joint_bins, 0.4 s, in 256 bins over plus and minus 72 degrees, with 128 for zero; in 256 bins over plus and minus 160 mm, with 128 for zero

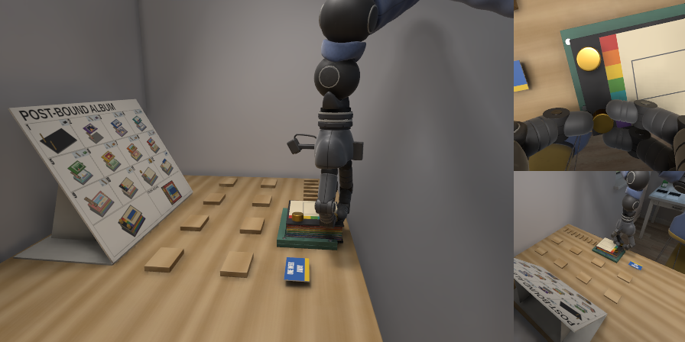R joints 126 47 -127 139 -66 9 -100, 521 -249 47, -1 0 -100, 10 -100 0, 10, tips 0 -17 158, 15 16 160, -15 15 159. Torso joints 595. Base. Camera 347 365 295, 46 -85 -23, -88 -48 -1

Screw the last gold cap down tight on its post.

127 129 129 127 127 128 202 0 128 129 128 128 127 128 128 128 128 128 128 128 128
